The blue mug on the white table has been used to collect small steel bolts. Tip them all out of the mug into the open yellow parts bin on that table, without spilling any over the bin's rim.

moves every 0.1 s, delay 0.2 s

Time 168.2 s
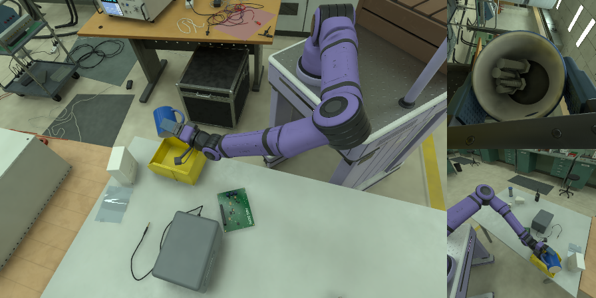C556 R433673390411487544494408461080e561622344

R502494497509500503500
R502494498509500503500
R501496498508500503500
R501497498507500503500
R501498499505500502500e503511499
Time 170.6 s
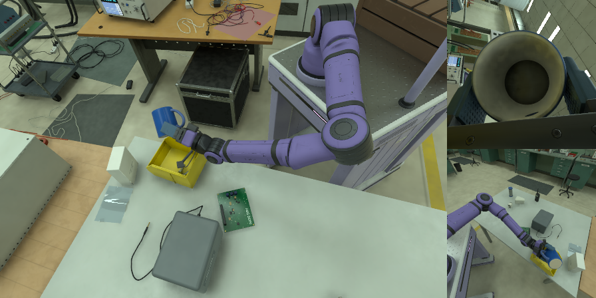C556 R435670387412475540498418443080e569637342

R523497485487496489500
R529497481486496489500
R532498480486497489500e529459504
R535499477486497488500
R537499476486496488500
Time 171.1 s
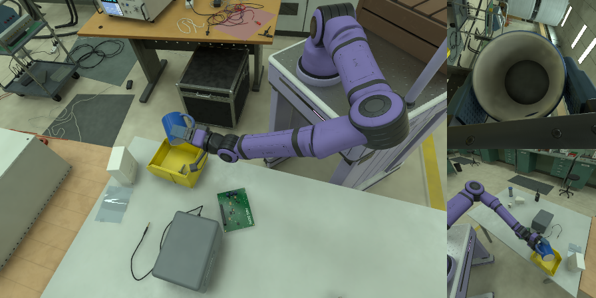C556 R447669379407501537484408464080e581619342

R540498474486496489500
R543499472486497489500
R545499470486497489500
R546499469486496488500e521454521
R545499470487496489500
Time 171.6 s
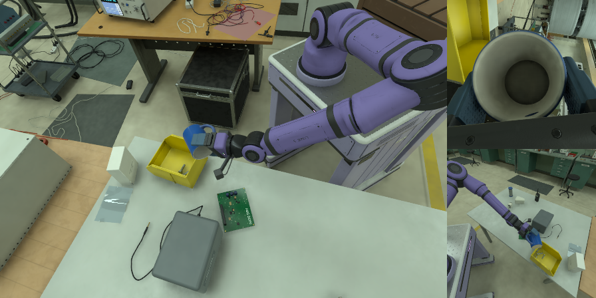C556 R471670362409533525464407490080e598588350

R546499469487496489500
R547500469487497489500
R547500469487497490500
R547500469488497490500e510473521
R546500469488497490500e509476519
